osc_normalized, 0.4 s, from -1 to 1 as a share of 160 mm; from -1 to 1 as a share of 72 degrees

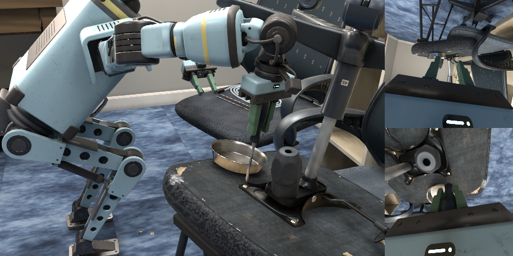R 364 -727 816, -9 5 -99, -95 -31 7, 26. L 419 -227 707, 4 -87 -50, 100 5 0, 40. Camera -22 -1484 1227, 27 86 -44, 96 -29 1

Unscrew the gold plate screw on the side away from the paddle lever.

[-0.004, 0.005, 0.001, -0.062, 0.038, -0.673, 1.00, 0.000, 0.000, 0.000, 0.000, 0.000, 0.000, 0.27]
